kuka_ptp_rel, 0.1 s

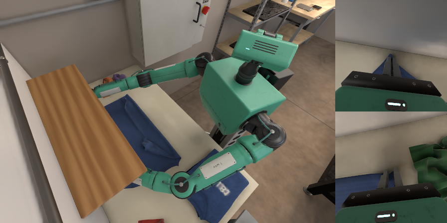R joints 62 28 -46 32 62 -57 -23, 854 -435 797, 44 12 -89, 27 -96 0, 16. L joints 71 5 -89 47 47 -62 69, 830 62 798, 49 13 -86, 26 -96 1, 3. Torso joints 642. Base. Camera 598 348 1776, -27 -52 -81, -92 39 5

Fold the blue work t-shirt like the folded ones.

R: PTP_REL {A1 0.27, A2 -0.21, A3 -0.06, A4 -0.62, A5 -0.04, A6 -0.06, A7 -0.34}
R: GRIP(24.6)
L: GRIP(0.3)
